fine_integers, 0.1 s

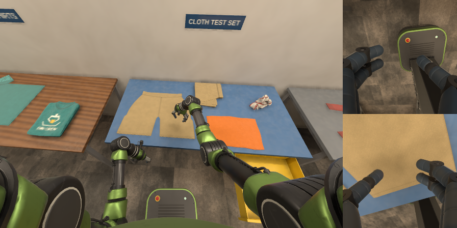R 652 -66 913, 0 0 -100, -37 -93 0, 50, tips 0 -34 145, 12 32 146, -12 32 146. L 333 186 912, 0 0 -100, -21 -98 0, 50, tips 0 34 146, 12 -32 146, -12 -32 146. Base. Head 0 55. Camera 103 0 1753, 57 0 -82, 0 -100 0
65205,-6570,91292,-30822,5946,-1,4951,0,-3413,14538,1151,3247,14634,-1151,3248,14634,33312,18637,91218,-31222,3326,20,4980,0,3443,14572,1151,-3247,14626,-1152,-3248,14626,0,0,0,-3,9584

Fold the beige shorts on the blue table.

65273,-6566,91211,-30834,5946,18,5008,0,-3452,14544,1152,3283,14640,-1152,3282,14640,33399,18641,91188,-31230,3327,34,4999,0,3421,14532,1152,-3283,14631,-1151,-3282,14631,4129,866,363,27,9584
